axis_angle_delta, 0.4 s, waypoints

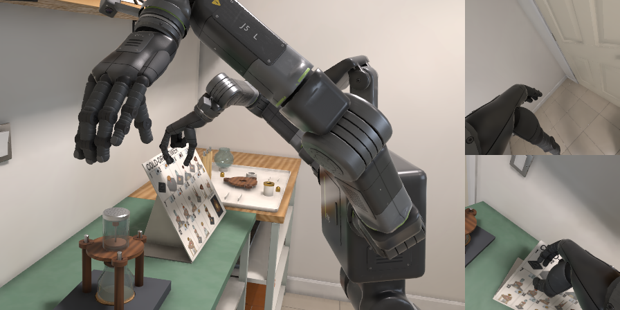R 483 -179 281, 3 0 -100, 97 -26 3, 30, tips 15 24 125, 24 70 125, 6 70 125, -10 40 66, -22 39 60. L 519 481 468, 0 0 -100, -47 -88 0, 96, tips 15 12 123, 21 -106 124, 4 -106 125, -13 -107 122, -28 -104 102. Base. Camera 410 1068 597, -6 -97 -23, -100 4 6

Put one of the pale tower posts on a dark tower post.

right position: -6.1 -13.8 -1.3; rotation: -0.02 0.04 -1.00 10.6; thumb: 0.0 0.0 0.0; index: 0.0 0.0 0.0; middle: 0.0 0.0 0.0; ring: 0.0 0.0 -0.1; little: 0.1 0.0 -0.1
left position: 0.0 -0.1 0.0; rotation: 0.90 -0.43 0.01 0.1
base: 0.0 0.0 0.0
